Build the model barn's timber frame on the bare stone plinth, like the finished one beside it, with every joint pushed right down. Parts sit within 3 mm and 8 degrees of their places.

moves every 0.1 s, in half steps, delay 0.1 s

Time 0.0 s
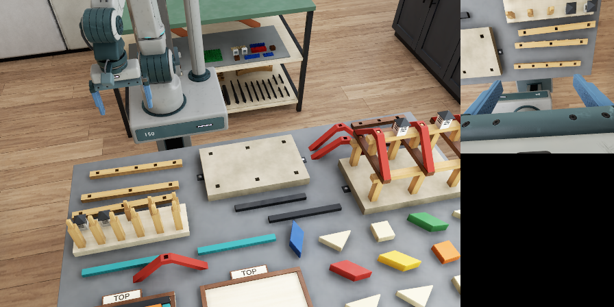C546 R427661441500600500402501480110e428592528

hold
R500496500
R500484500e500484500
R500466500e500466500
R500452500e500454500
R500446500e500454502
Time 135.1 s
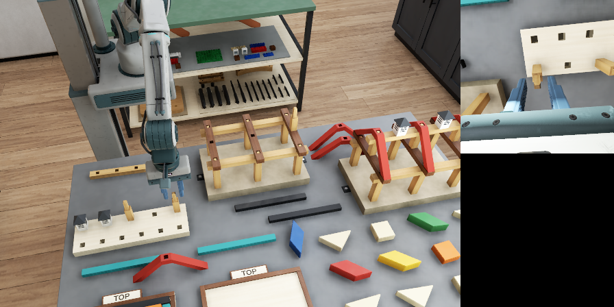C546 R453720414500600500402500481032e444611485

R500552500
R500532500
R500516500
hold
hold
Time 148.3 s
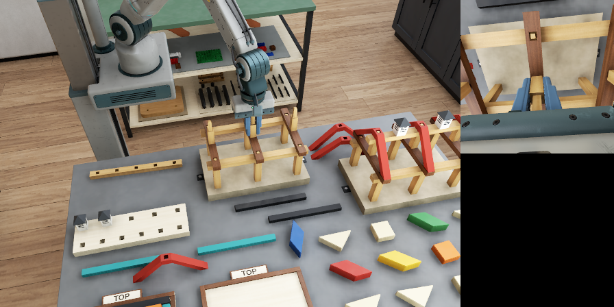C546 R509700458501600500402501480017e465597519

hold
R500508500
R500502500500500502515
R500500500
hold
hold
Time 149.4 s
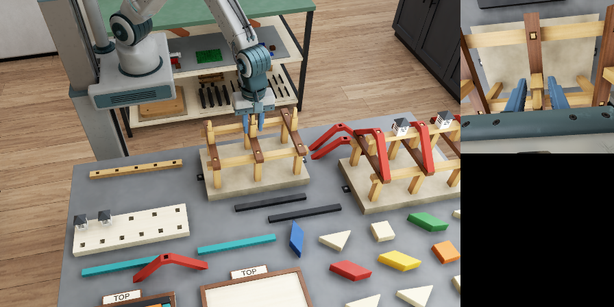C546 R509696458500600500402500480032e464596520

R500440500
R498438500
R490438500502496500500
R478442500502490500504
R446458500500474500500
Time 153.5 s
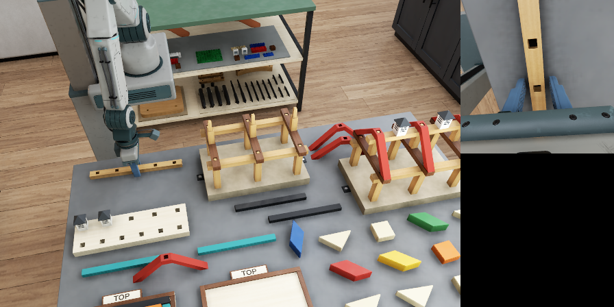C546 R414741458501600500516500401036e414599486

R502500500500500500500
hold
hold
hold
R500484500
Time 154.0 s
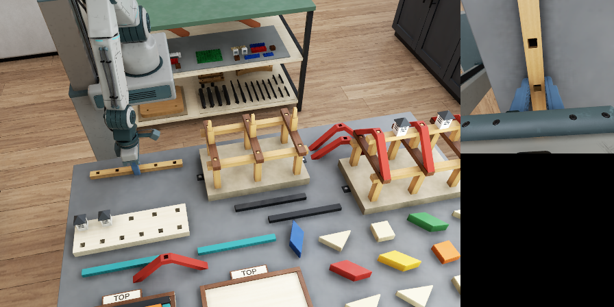C546 R414741458501600500516500401021e414599486

R500464500
R500432500
R506406502
R520388500
R538384500
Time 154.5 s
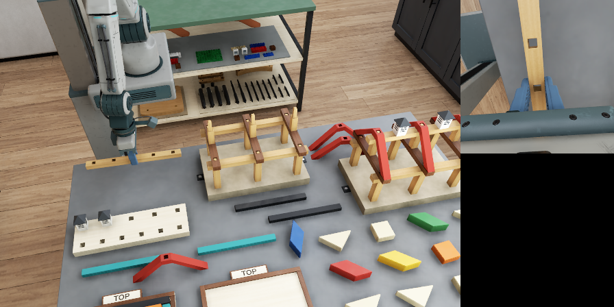C546 R415725458501600500516500401021e415590496

R552386500
R560388500
R568394500
R578402498500498500500
R586408498
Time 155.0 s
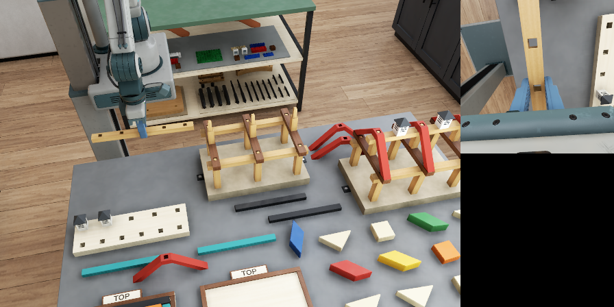C546 R430697458501600500516500401021e419577518

R590412498
R596422500
R602436500
R612462498500498500500
R622484498
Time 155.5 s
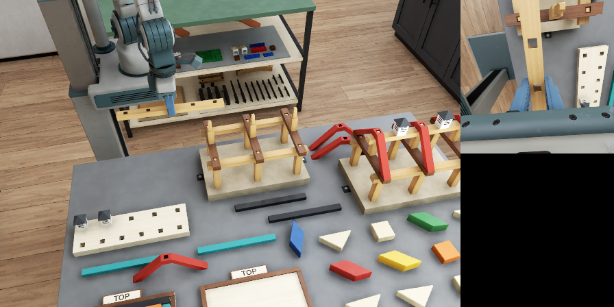C546 R455677458501600500517500401021e422574527

R628496498
R628496500500498500500
R626498500
R626498500500498498500
R622498498
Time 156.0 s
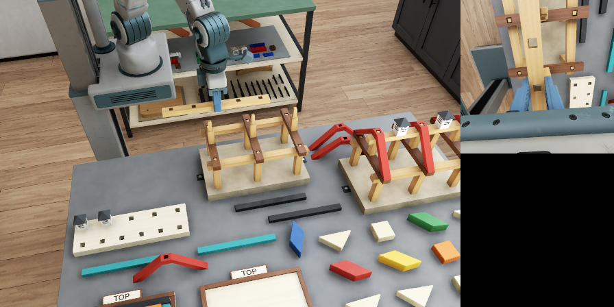C546 R487675458500600501519501402021e436579521

R610496498
R582498500
R552498502500498500500
R522498500
R506498500
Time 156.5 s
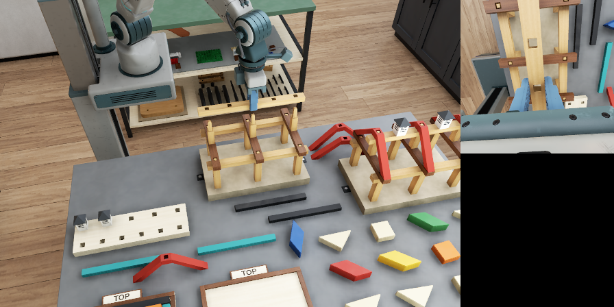C546 R509675458500600501520501402021e449588516

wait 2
R500500500
R500502500
R500516500
R498530500
R498538500
R500536500
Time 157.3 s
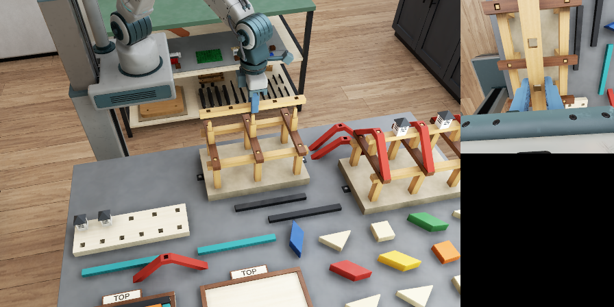C546 R509678458500600501520501402021e450589515

R500536502
R500536502
R500536500
R500536500
R498534500
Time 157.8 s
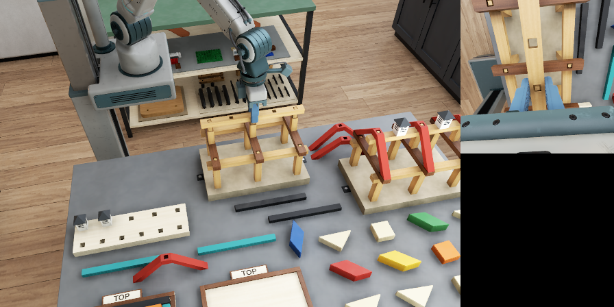C546 R509687458500600501520501402022e452591514

R500532500
R500532500
hold
R500518500
hold
hold
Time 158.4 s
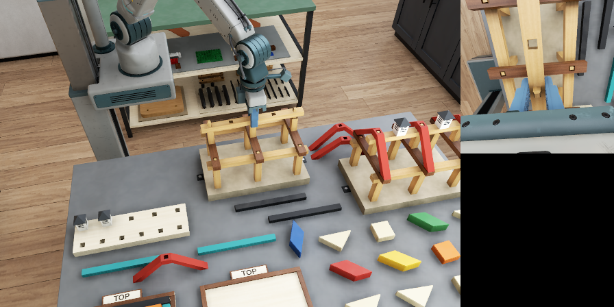C546 R509690458501600500520500402021e453592513

R500510500
R500502500500500500514
hold
R500498500
hold
R500494500
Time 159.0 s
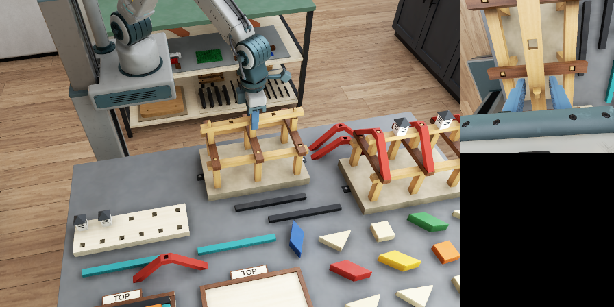C546 R509691458501600500520500402035e453592513

R500482500
R500462500
R502444500
R508438502500500500464
R534456506
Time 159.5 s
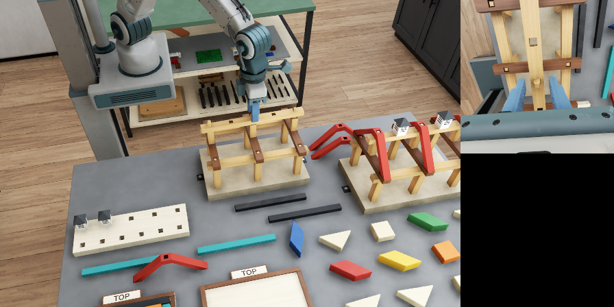C546 R509682458501600500520500402033e451590515

R564482512
R596498518
R608502522
R590500520
R558504514
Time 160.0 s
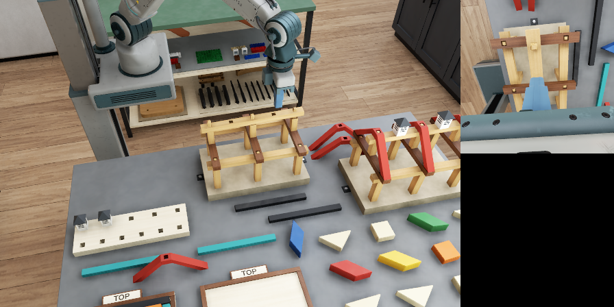C546 R529678462500600501520500402000e460596514

R526512504
R508524500
R500534500
R500536500
R500532500
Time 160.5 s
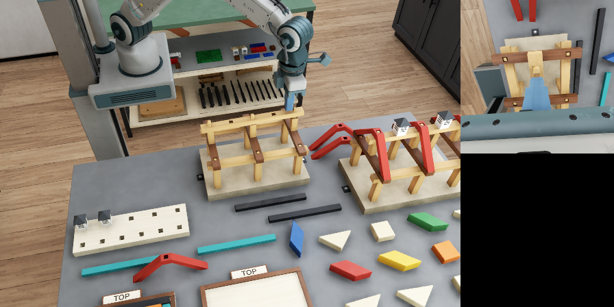C546 R534683463500600500520500402000e466601514

R500528500
R498530500
R498532500
hold
R498524500
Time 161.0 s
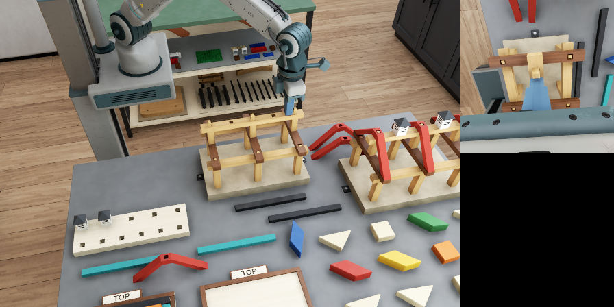C546 R534687463501600500520500402000e466602513

hold
hold
R498508500
R498490498
R494462496
R486438492500500500540
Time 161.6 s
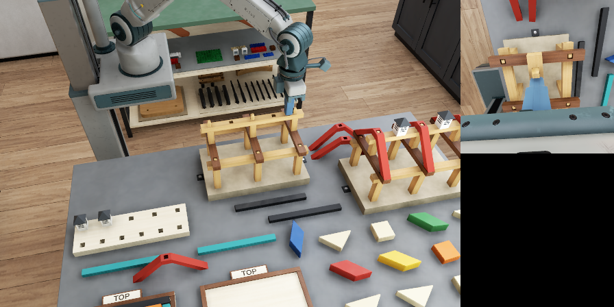C546 R534685463500600501520500402000e466602513

R462448478500500500540
R438470460500500500532
R410490444
R392496436
R384500434
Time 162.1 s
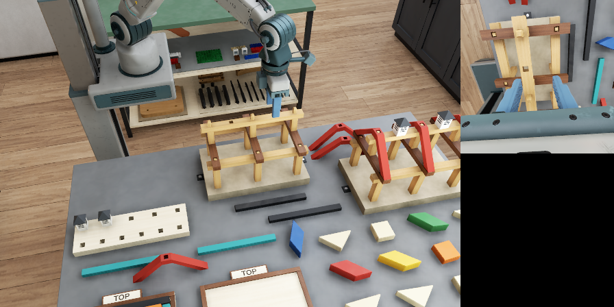C546 R519676454501600500520500402047e458596512

R384504434
R384512436
R382518438
R382524442e446494470
R382530444e448498468
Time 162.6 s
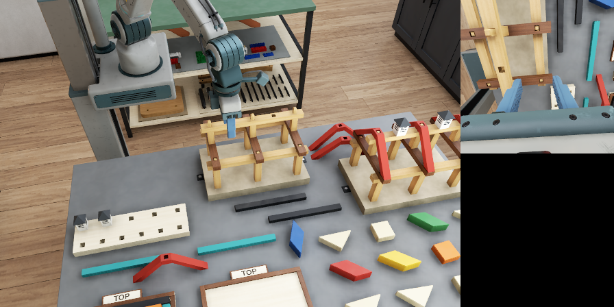C546 R489679437501600500520500402047e445591507

R384538446
R386546450
R388552452
R386552452
R386550454
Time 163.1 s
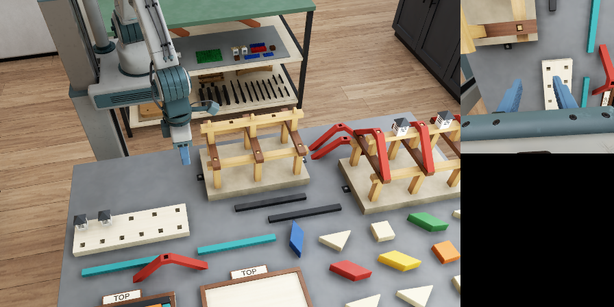C546 R460690424501600500520500402047e433592498

R384552458500500500500
R384552458
R384552460
R384550462
R384550464
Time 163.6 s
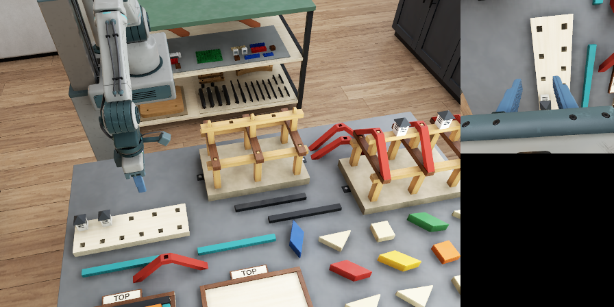C546 R430704412501600501520500402047e421599488

R386548466
R396546470
R422534478
R450522486
R476508494
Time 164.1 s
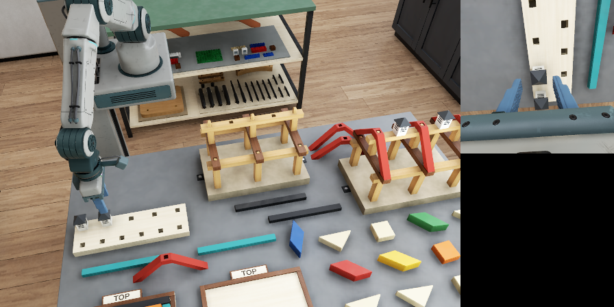C546 R406714405501600501520500402047e408608479

hold
R500500500
hold
hold
hold
R500518500
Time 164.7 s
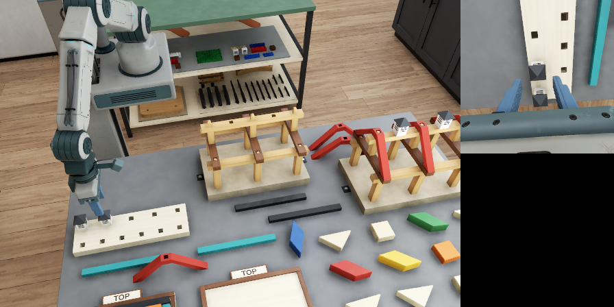C546 R403715404501600500520500402047e406609478

R500540498
R500568498
R500578500
R500566502
R500540500
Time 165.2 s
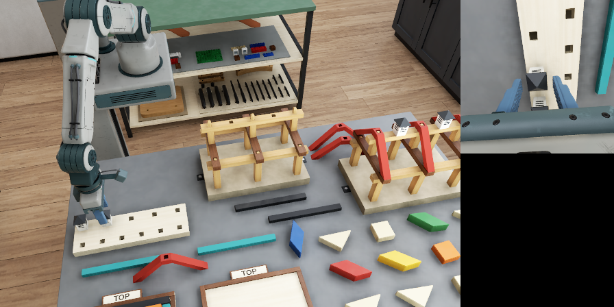C546 R403727404501600500520500402047e406616474

R500518500
hold
hold
R500498500500498500460
R500498500500498500460
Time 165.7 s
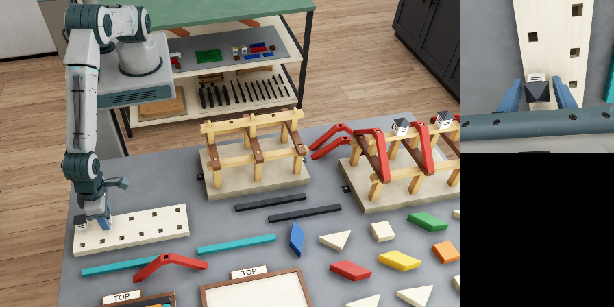C546 R403733404501600500520500402047e406619472

R500500500500500500461
hold
hold
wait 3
R500484500
R502464500
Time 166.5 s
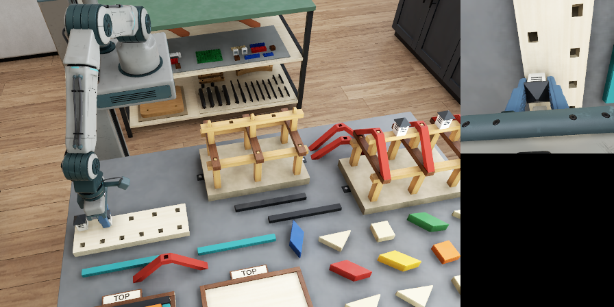C546 R403733404501600500520500402030e406619472

R502432500
R504410502
R520404510
R544412520
R574422530
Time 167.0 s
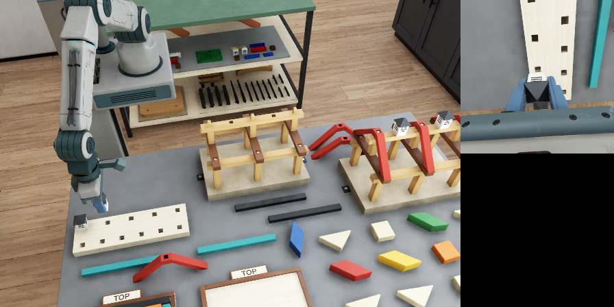C546 R406713405501600500520500402030e407609478

R594428538
R602430546
R602430548
R602430550
R602430550
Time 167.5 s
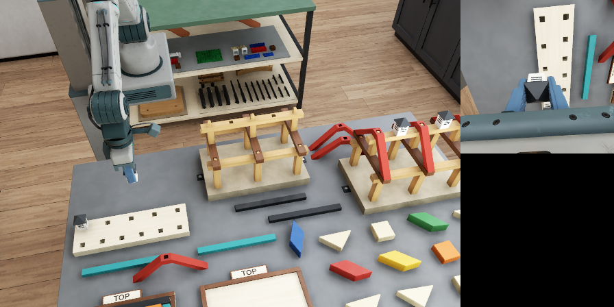C546 R430695416501600500520500402030e418595491

R600430552
R598430554
R598430554
R598430556
R598432556
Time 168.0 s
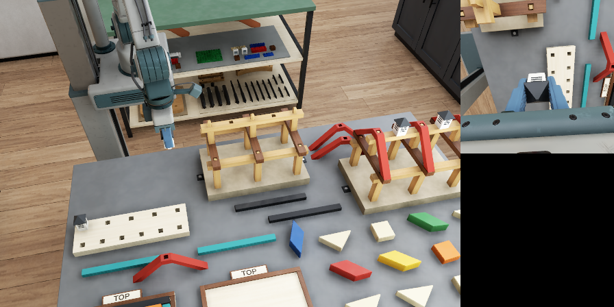C546 R456677430501600500520500402030e426585505

R598436560
R602454564500502502500
R606476568
R602498568
R590514562
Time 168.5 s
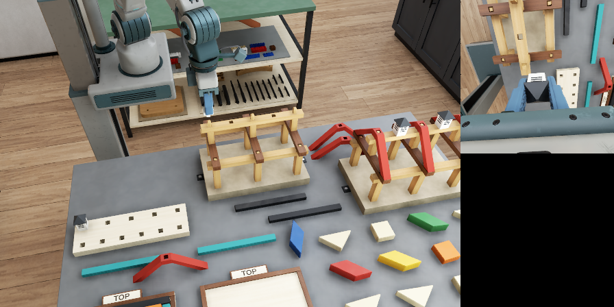C546 R482665446499600500519500402030e434581515

R562524544
R536526526
R514518510
hold
hold
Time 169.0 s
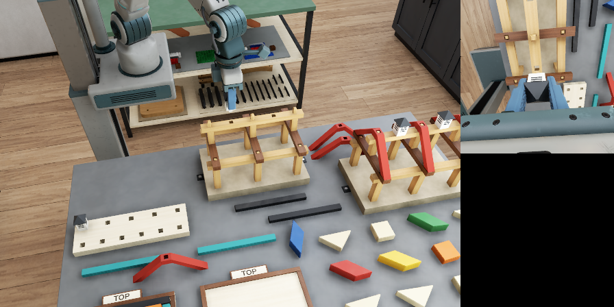C546 R493670455500600500519500402030e439582518

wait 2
R500516500
R500534500
R500548500
R500550500
R500544502
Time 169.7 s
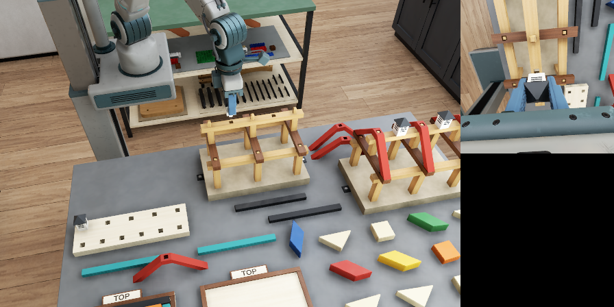C546 R493676455499600500519501402030e441584516

R500538502
R500532500
R500530500
R500526500
hold
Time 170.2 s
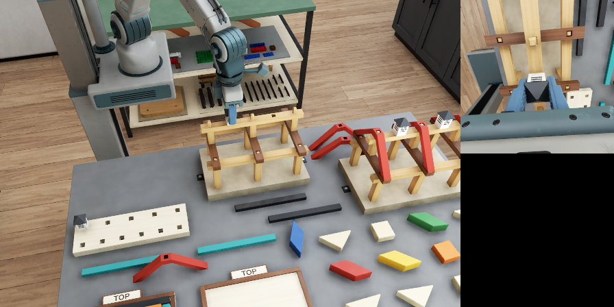C546 R494684455500600500519500402030e442585514

hold
R500510500
R500502500
R500500500
R500500500500500502517
hold
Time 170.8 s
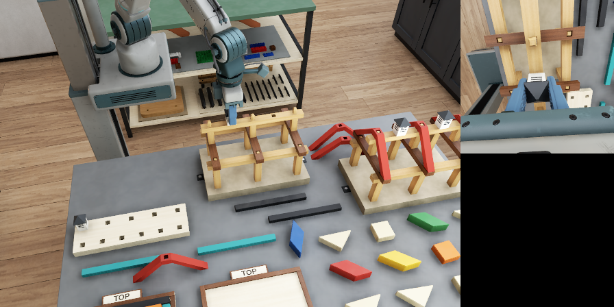C546 R494684455500600500519500402030e442586514

hold
hold
R500496500
R500484500
R500470500
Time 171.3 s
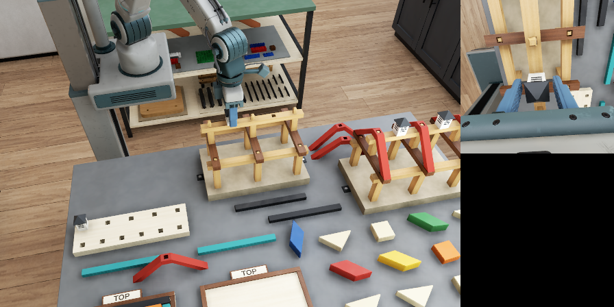C546 R494683455499600500519500402047e443586514

R500454500
R498444498
R490440494500502500500
R476444488500508500487
R446464474500520500500
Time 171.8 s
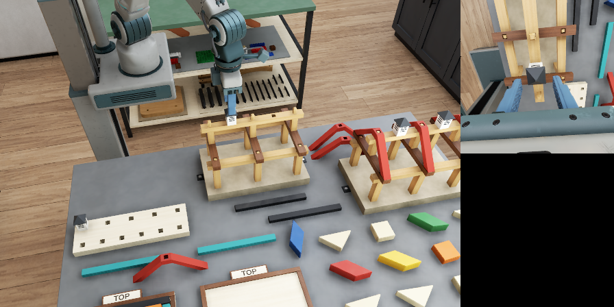C546 R492671454499600500518500402045e440583517

R418488462500528500500
R398512452500534500500
R390526448500538500500
R386534446500540500500
R386538446500540500500
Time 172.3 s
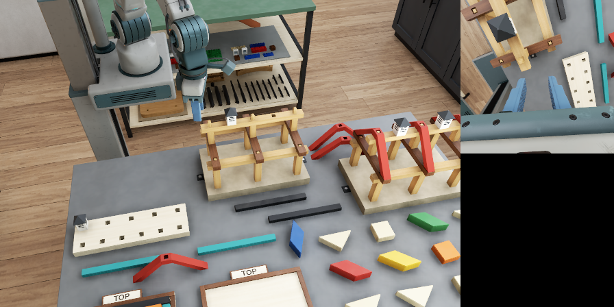C546 R469671443499600500490500400034e433581516

R388538448500538500500
R388538448498538500500
R388536448498538500500
R388538446500540500500
R388538446500540500500
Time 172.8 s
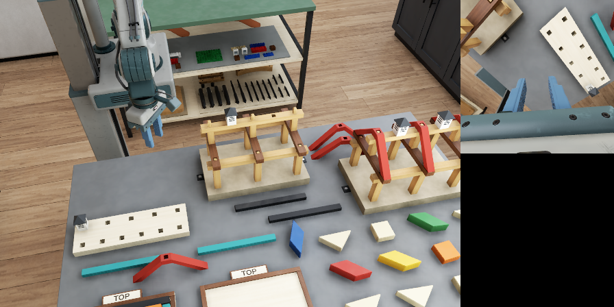C546 R440681429500600500457500410034e427583508

R388538446500538500500e466528450
R388536448498538500500
R388536448498538500500
R390538448500538500500
R390538448500538500500
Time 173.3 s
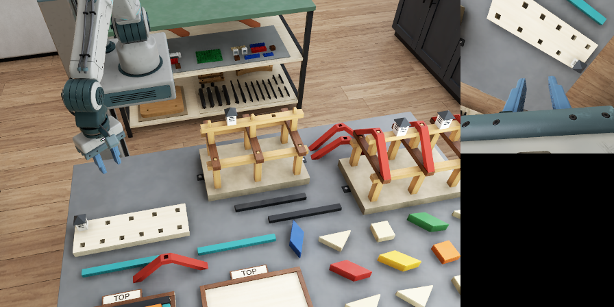C546 R412690415500600500429500430034e419591495

R388538448498538500500
R388536448498540500500
R388536448500540500500
R390538448500538500500
R394536450498536500500
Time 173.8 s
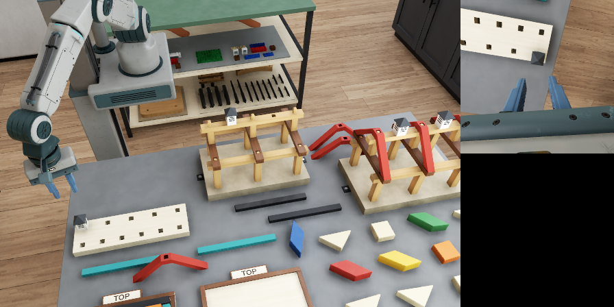C546 R383700401501600501409501459034e408606480

R404532454498534500500
R428524466498526502500
R454516478500516502500
R480506490
hold
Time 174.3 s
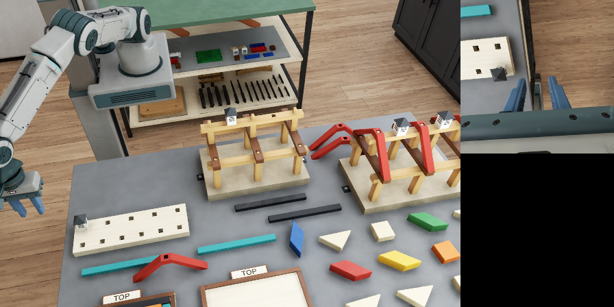C546 R364706392500600500402500481034e396623471

hold
hold
hold
R500500500
B496500500
B484500500
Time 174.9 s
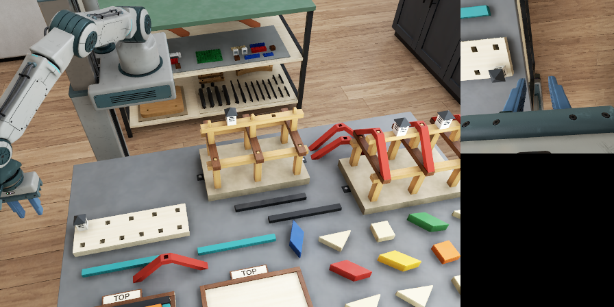C546 R364707392500600500402500481034e395624470

B467500502
B453499506
B447499510
B449499509
B459499507
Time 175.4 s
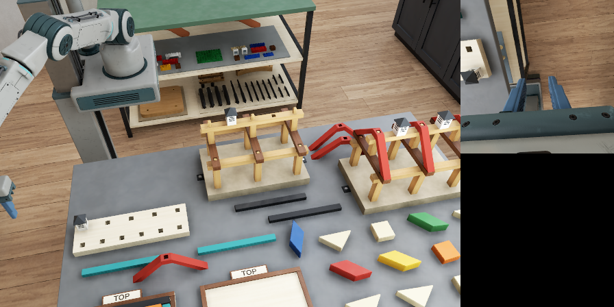C546 R345707389500600500402500482034e377624467

B475499507
B491499507
B497498509
B493498512
B486498518
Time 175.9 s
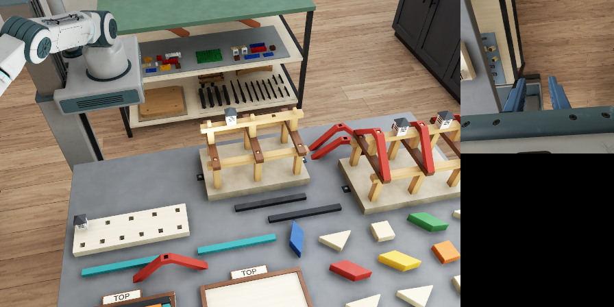C546 R337707386500600500402500480034e367624465

B480498526
R502500500 B475498534
B470497541
B465497547
R500500500 B461497552
